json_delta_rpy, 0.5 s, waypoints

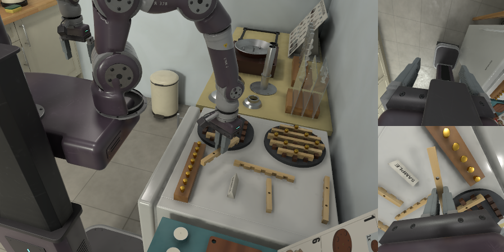R 220 -441 78, -3 0 -100, 51 86 -2, 13. L 387 147 231, 0 0 -100, 0 -100 0, 94. Base. Camera -475 -504 704, 76 19 -62, 27 -96 3

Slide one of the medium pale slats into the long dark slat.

{"right": {"position": {"x": 83.3, "y": 7.1, "z": -0.7}, "rotation": {"roll": -2.2, "pitch": 1.4, "yaw": -34.7}, "grip": 0.00}, "left": {"position": {"x": 0.3, "y": 0.1, "z": -0.1}, "rotation": {"roll": -0.1, "pitch": 0.0, "yaw": 0.0}}, "base": {"forward": -0.1, "left": -0.1, "turn_left": 0.0}}
